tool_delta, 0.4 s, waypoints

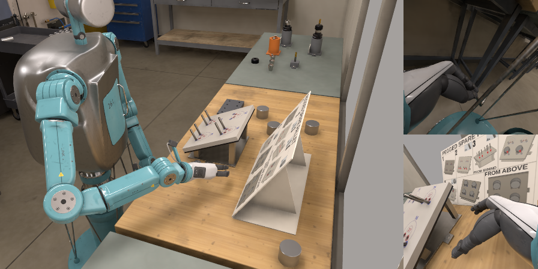R 8 703 903, 15 53 83, 97 6 -21, 96, tips 15 -12 123, 21 106 124, 4 106 125. L -297 1039 1036, -54 51 -67, -82 -14 56, 0, tips 12 -39 124, 21 -45 124, 4 -55 126. Base. Camera 1620, -1 53 85, 100 3 0

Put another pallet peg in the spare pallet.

R500500500500500500500 L500502493t503493498i500499500m500505498 B500500500
